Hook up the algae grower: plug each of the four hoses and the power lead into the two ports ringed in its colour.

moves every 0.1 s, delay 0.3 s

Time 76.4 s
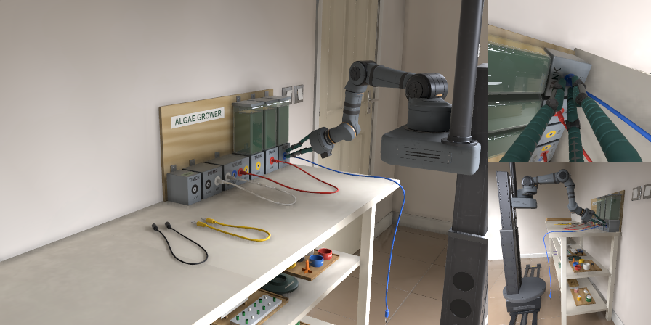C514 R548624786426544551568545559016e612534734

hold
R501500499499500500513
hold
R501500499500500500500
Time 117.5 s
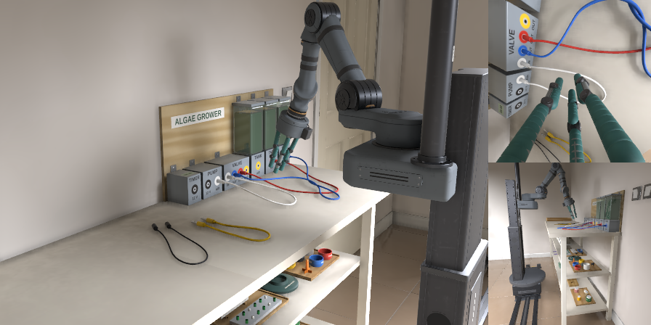C514 R527612683473594519586515548029e557487651

R495512472503465487500e482504494
R497513469504459485500e479506491
R500514467504453483500e476507487
R501514466504448482500e472508484
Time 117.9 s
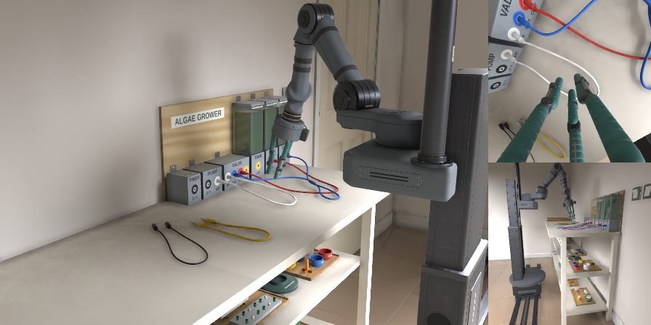C514 R525616674480597513563502578029e550489649

R502512468504443480500e470508479
R503510471504439479500e470510475
R505508472504434478500e471511470
R504505478504432477500e472510466
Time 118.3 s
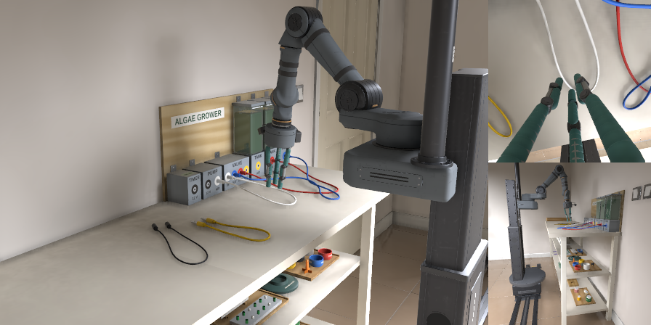C514 R525622661497599511493489599029e539492641

R501502482505429475500e473511460
R497499485505428473500e478512457
R493496488506427471500e481512454
R487493490507427470500e484513452
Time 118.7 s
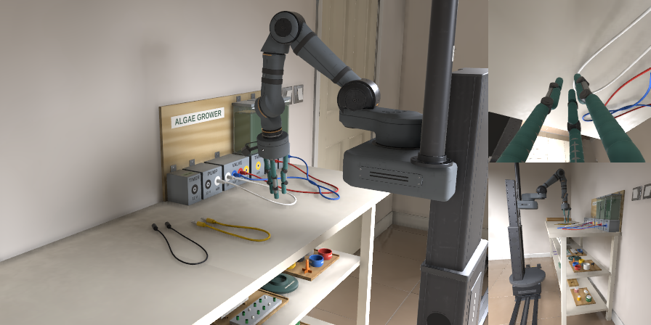C514 R527625651515596524411502546029e527496627

R480491489509428469500e488513449
R474489486512431468500e494514448
R470487482515435469500e500513448
R468486478517437470500e505512450
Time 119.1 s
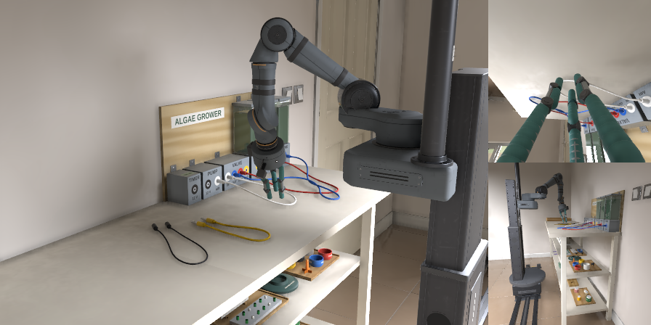C514 R522622646513585551427543447029e520501606

R467487473518441471500e509513454
R466487469520446473500
R468487465521451477500
R471488462521455480500
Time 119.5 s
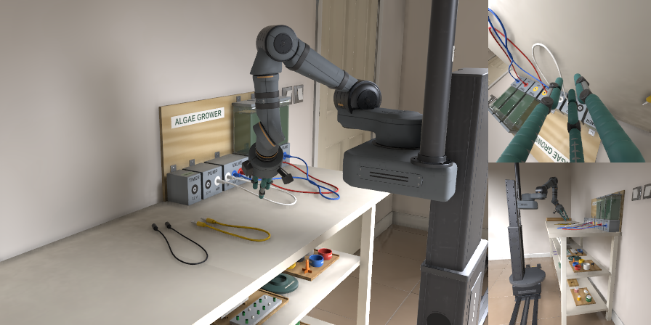C514 R509616637487569571523572434029e522507584

R477489463521461483500
R481490465520466486500
R485492467517472489500
R488494472514478491500
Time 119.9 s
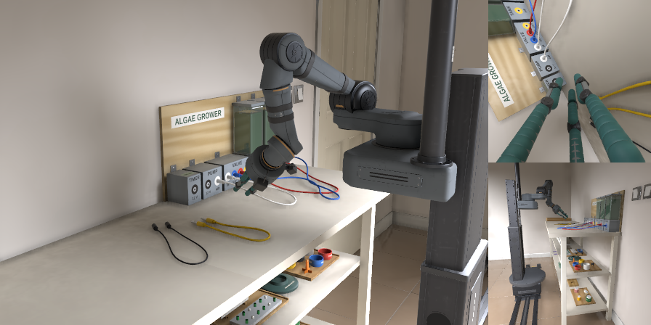C514 R495611621456556571575566494029e523511564

R492495478512484494500
R495497485508489497500
R498498493504494498500
R499499498
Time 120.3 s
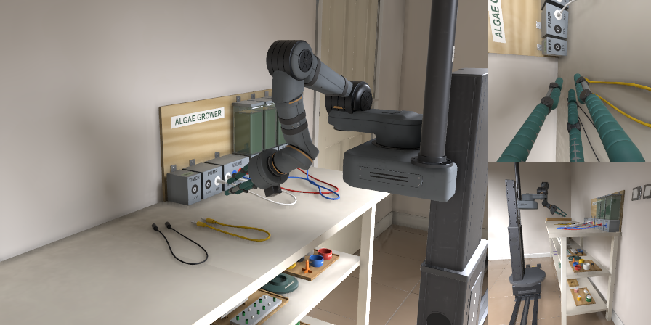C514 R489608608438548562578549540029e526515551

Re524494528
Re524495528
Re525494528
hold
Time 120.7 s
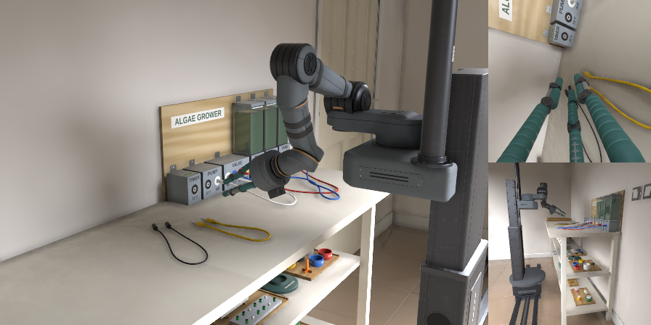C514 R488607605434546560575544549029e527515549

hold
R499507502e500507503
R498515503
R496525504
R494531504
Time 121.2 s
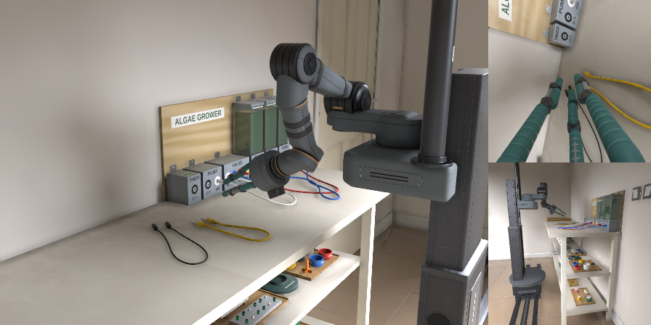C514 R488608605434546560575544549029e527517550

R494532505e494532506
R495528505e493528506
R496521504
R497514502
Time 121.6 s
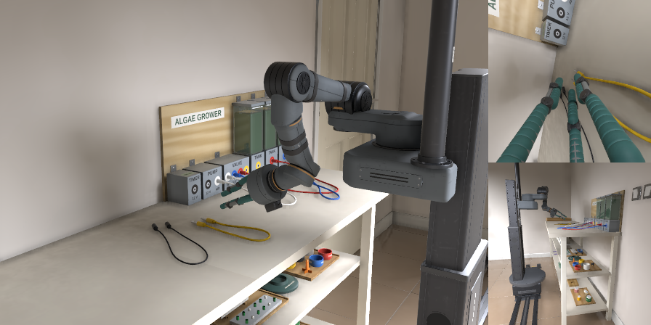C514 R486620607434545560575544549029e523529551

R498507501500500500500
hold
hold
hold
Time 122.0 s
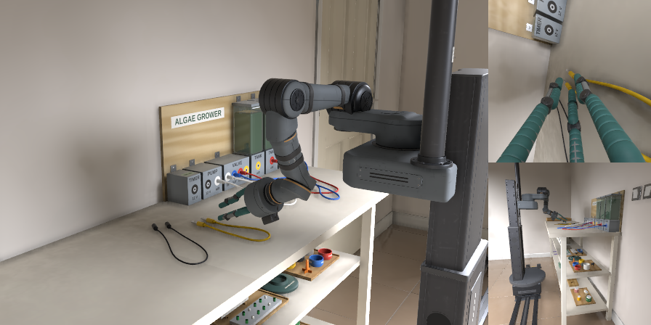C514 R484627608434545560575544549029e521537552

R495500506499500500503
R489501512
R483505518500499501500
R481509520
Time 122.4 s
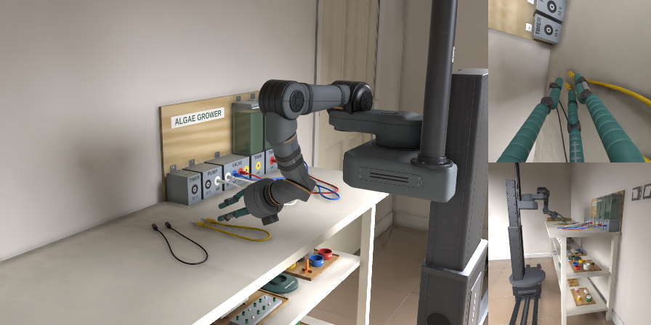C514 R484627609434546560575545549030e520536553

R486511515500498500500
R491512509
R496510504
R499507502
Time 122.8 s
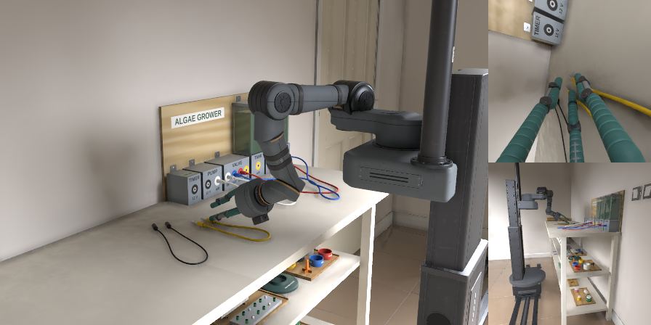C514 R477630617433545559574545550032e514539565

R499504500500500500500
hold
hold
R501499497500500500497
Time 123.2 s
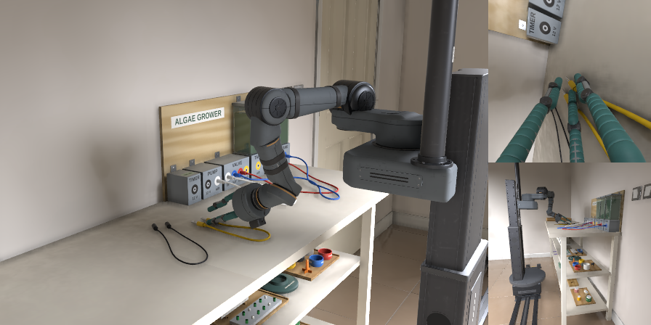C514 R476633618433545559574545550032e513542567

R503497495500500500490
R503498495499500500492
R501502497
R500503500500500500500
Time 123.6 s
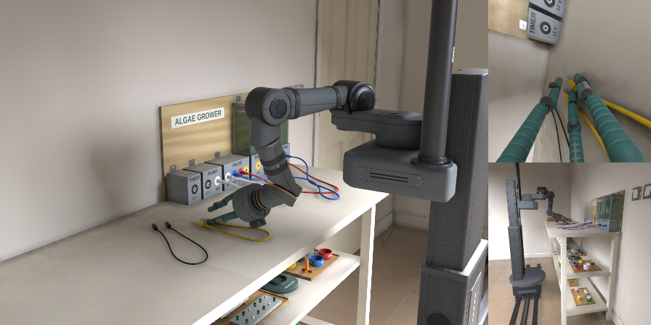C514 R476633617433545559574545550026e513542565

R500502500500500500477
R500500500
hold
hold
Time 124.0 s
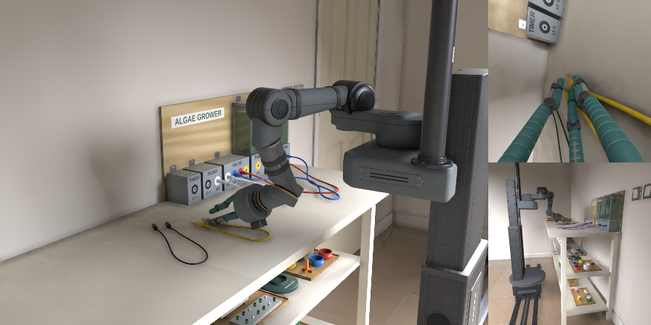C514 R477633616433545559574545550023e514543564

hold
hold
hold
hold
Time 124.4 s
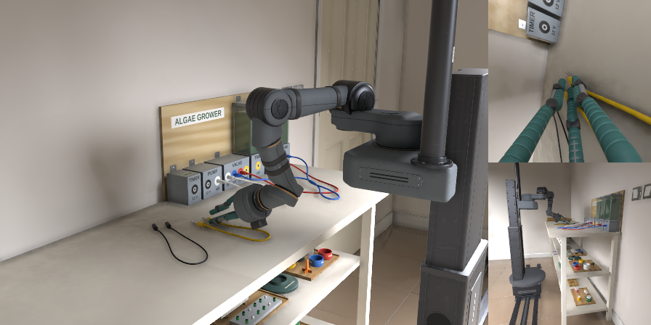C514 R477633616433545559574545550017e514542564

R500499500
R500492500
R501485502
R506480513
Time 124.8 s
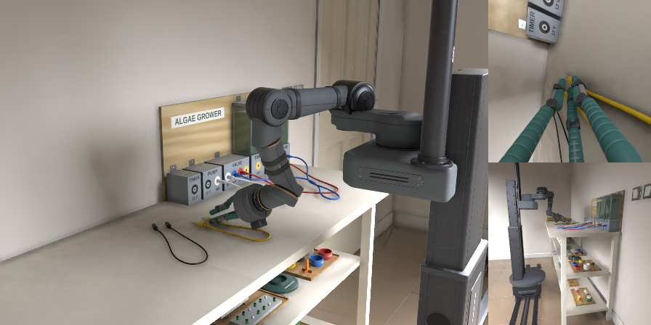C514 R477633616433545559574545550016e514542564

R511478526501499500500
R517480541e506488541
R521483552501499501500
R524487557501498501500
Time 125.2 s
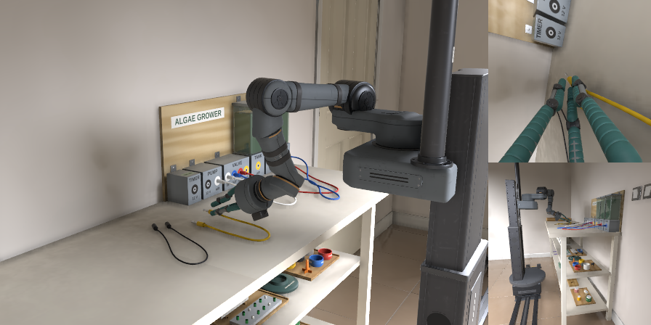C514 R479625621433546558574545550016e514534570

R526490558501498501500
R526493557501498501500
R526494556501498501500e526497582
R526496557501498501500e536496585
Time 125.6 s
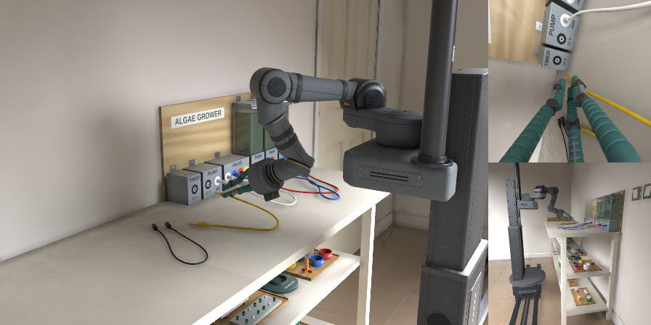C514 R489619645431545557572545553016e517532597

R526496557501498501500
R527499558500498500500
R526501558500498500500
R526502558500497501500
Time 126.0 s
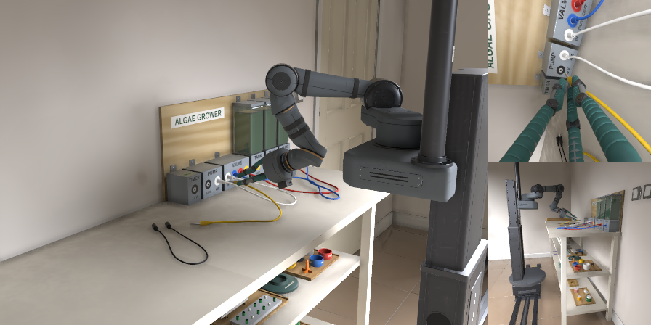C514 R500617669429543556570545555016e530531633

R526503557
R524506556500498500500
R520508553501498499500
R515510545
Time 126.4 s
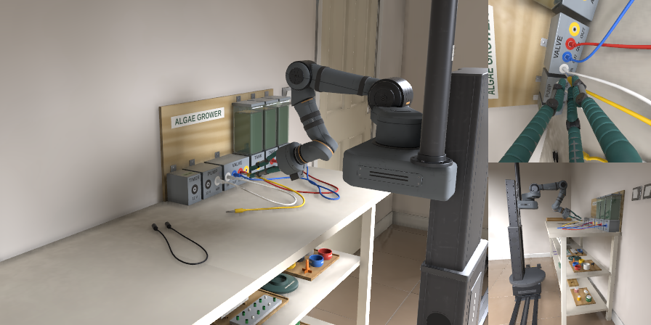C514 R511618694427542554568546557016e553530666

R508510536500499499500
R502510525
R498509515
R497505508
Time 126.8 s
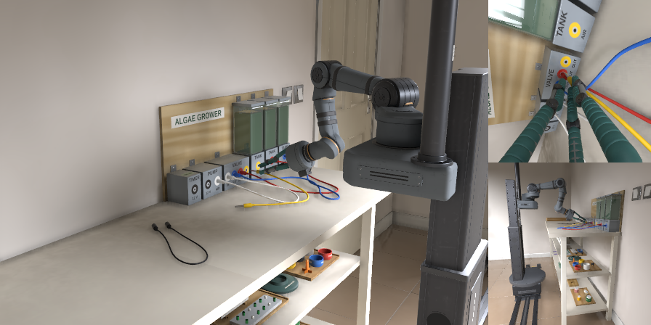C514 R517622714426541552567546559016e571532679

hold
hold
hold
hold
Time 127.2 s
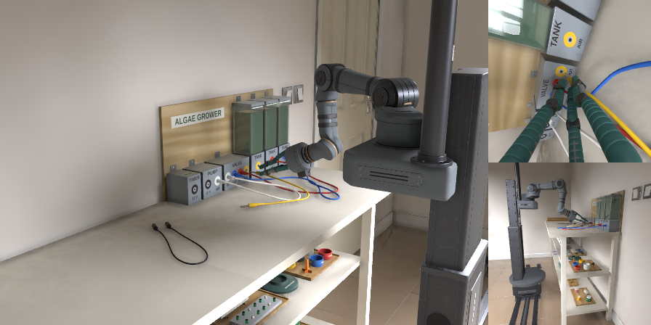C514 R517624718426542552567545559016e572534681

hold
R499500500
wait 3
R498498500500497501500
R497497501501495501500
R496498504501496501500
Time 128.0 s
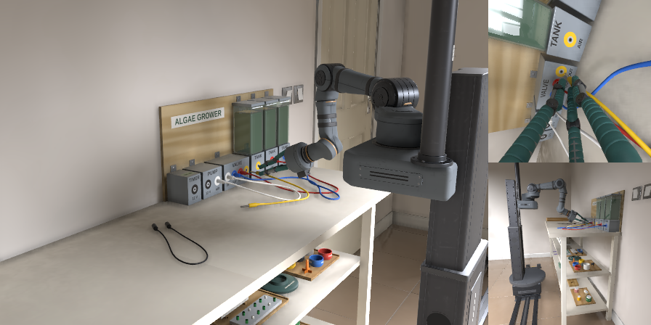C514 R516624718426542552567545559016e572534681

R493499505
R490499506
R491500506
R490499507
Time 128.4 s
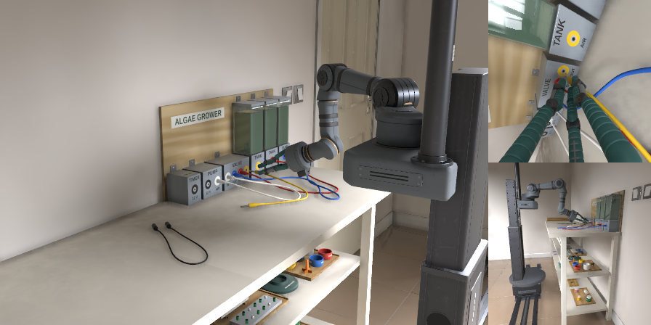C514 R515624719423540549563546562016e573534682

R488499507
R486499508
R483498508500500500500
R481498510
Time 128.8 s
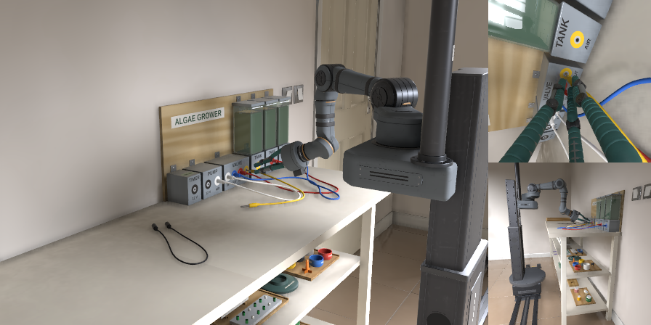C514 R511623722423541549563546562016e571534681

R478498512
R475498513
R477498512
R480497509
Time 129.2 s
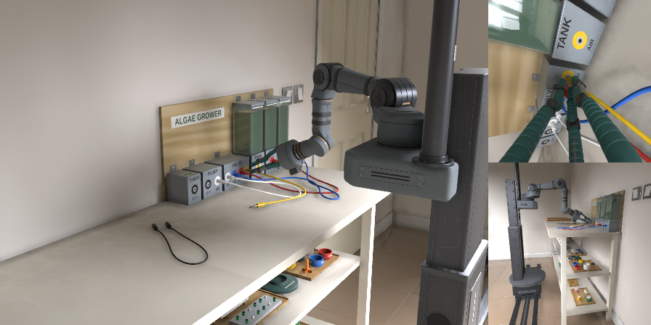C514 R508623724424543548565546561016e569533681

R481497508
R486498506
R492499503
R496500501
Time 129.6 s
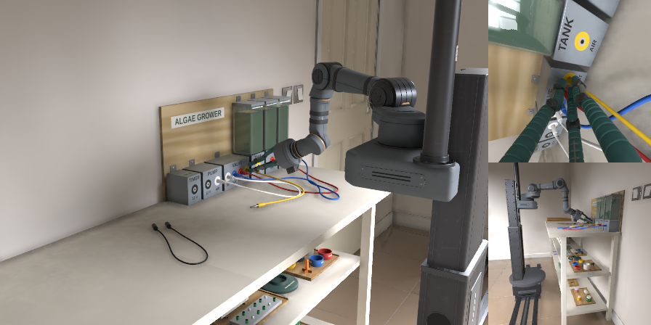C514 R506624725424544548565546560016e568533680

R500501499
R501501498
hold
hold
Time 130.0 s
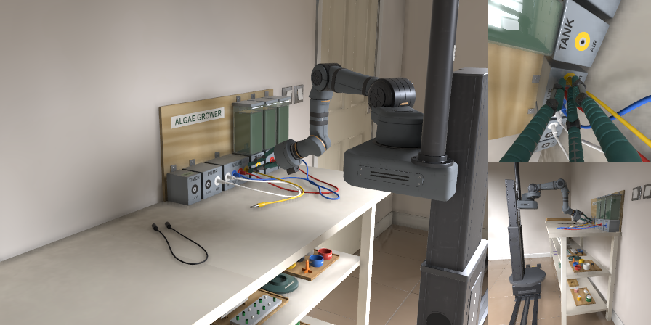C514 R507624725423542549564546561016e569534681

R500501498500499500513
hold
hold
hold
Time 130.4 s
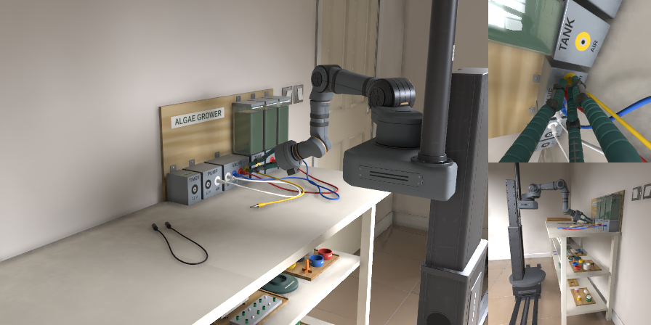C514 R507624725423541549564546562016e569535681

hold
hold
R503496499
R505490497
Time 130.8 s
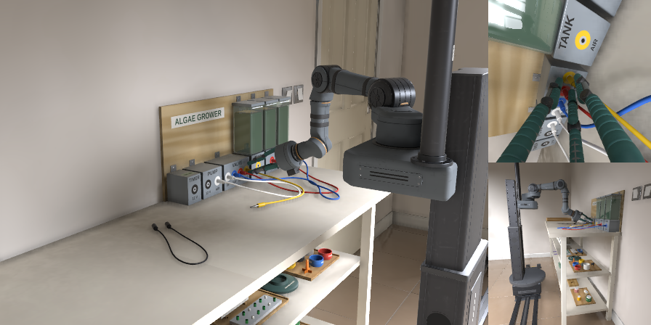C514 R507624725423541549563546562030e569535681

R509485492500498500500
R511483486500495500500
R514486476500489499500
R515492464499482499500
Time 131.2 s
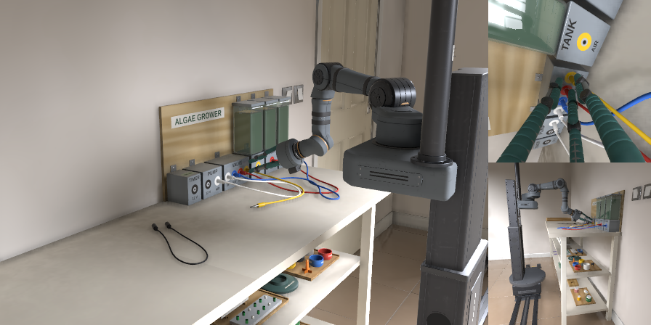C514 R509620723422541548563546563030e571531681

R515499457499477499500
R514503456500475499500
R512505457500474499500
R512506458500473499500
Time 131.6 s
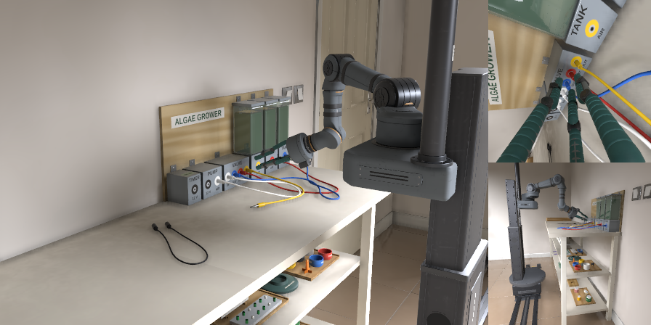C514 R515616709414542529547545575029e582526682

R512507460500474499500
R512508460500474499500
R511509458500474499500
R511510458500476498500
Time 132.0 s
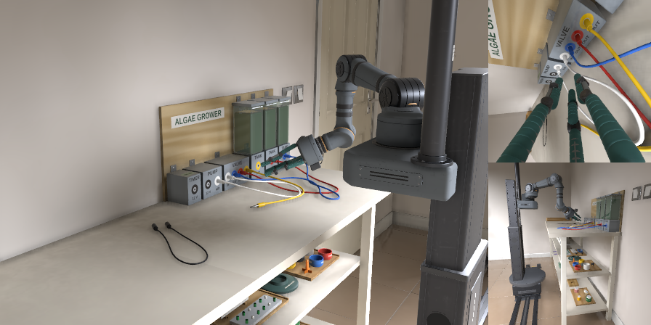C514 R520618691410543495517545588029e591527685

R510511461500479498500
R507512466500482499500
R503512473500486499500
R500512482500491499500
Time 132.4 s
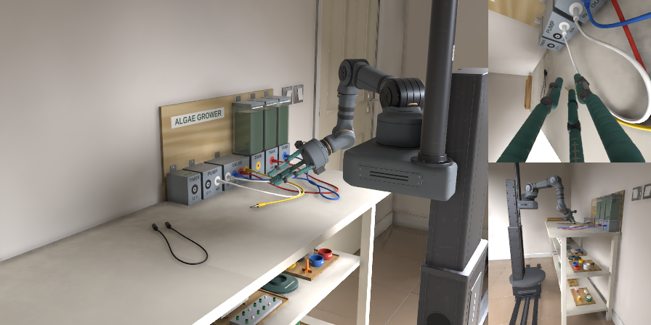C514 R525622673418545465486544589029e591531686

R499509490500495500500
R499505496
R500501499500499500500
hold
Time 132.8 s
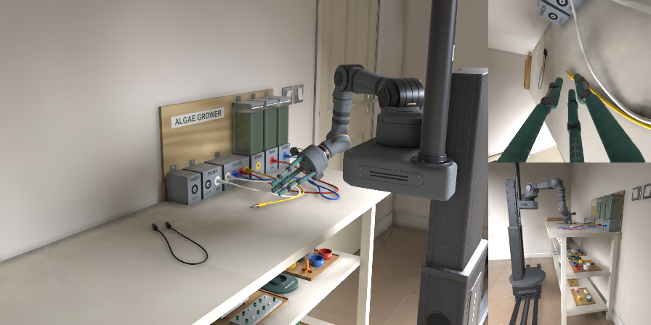C514 R526627665424545453473545585030e588536686

hold
R493500495
R486502490500501500500
R478506484
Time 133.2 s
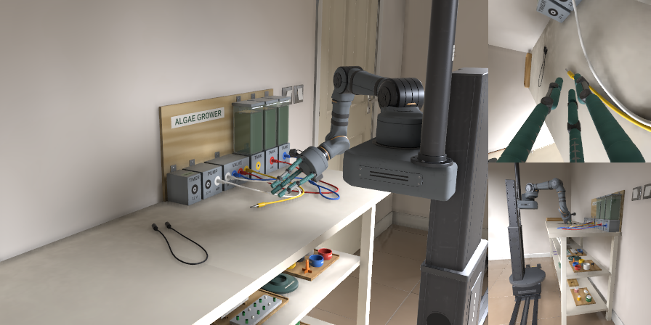C514 R526627665424545452472545585030e588536686

R476509482500502500500
R481512485
R488513492
R494511497
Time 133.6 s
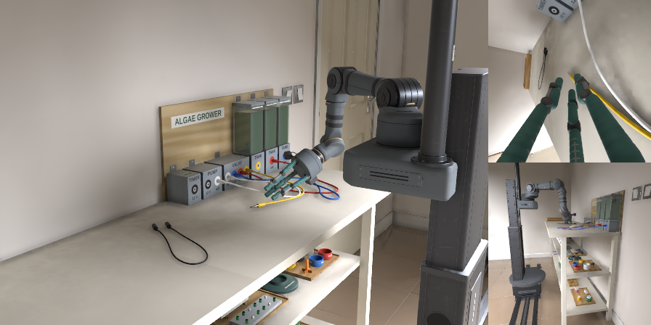C514 R518629658424545453474545586029e580537684

R497508499
hold
R499504500
hold
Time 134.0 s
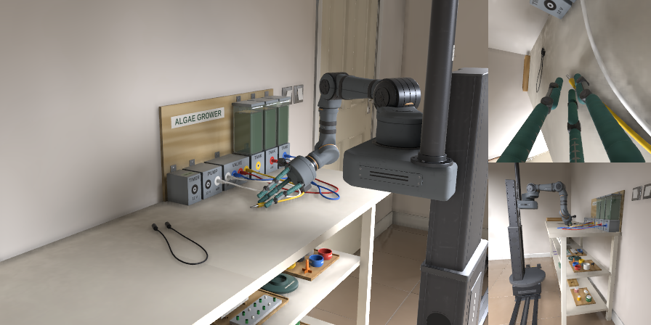C514 R515633656423544453474545586029e576542683

hold
R500504501501501499493
R501503502501501499490
R501503503500500499490
R500502504500500499475
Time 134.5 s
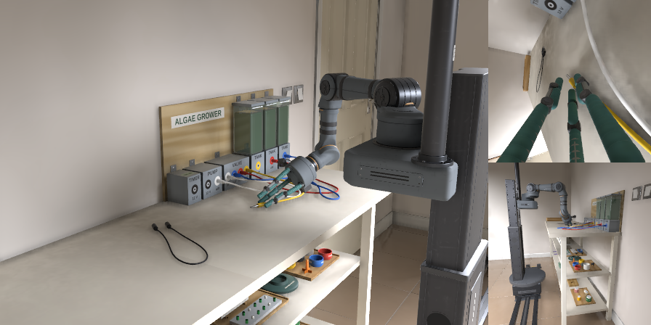C514 R515633656423544454474544586029e576542683

hold
hold
hold
hold
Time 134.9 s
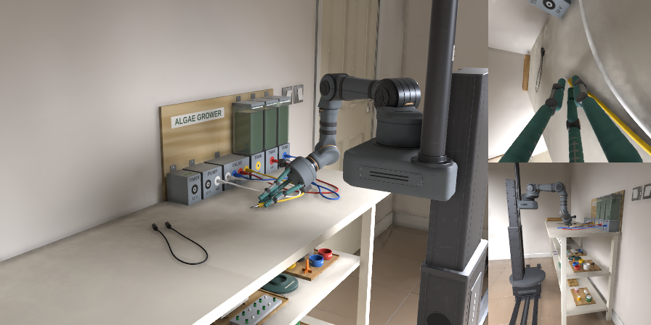C514 R515634656424545453474545586018e576542683

hold
R500499500
R500493500
R501485502500501500500
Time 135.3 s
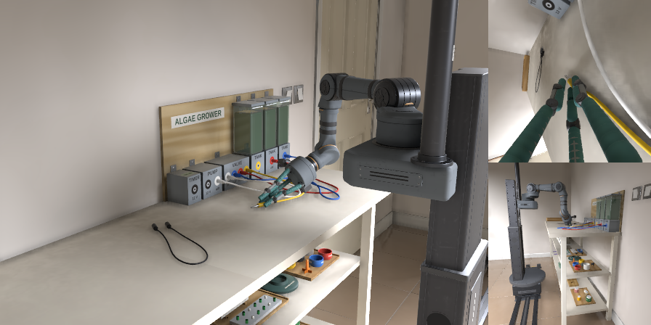C514 R515634657424545454474545586017e576542683

R503478512500505500500
R506475525500510501500
R510476542500517501500
R513480554499521501500
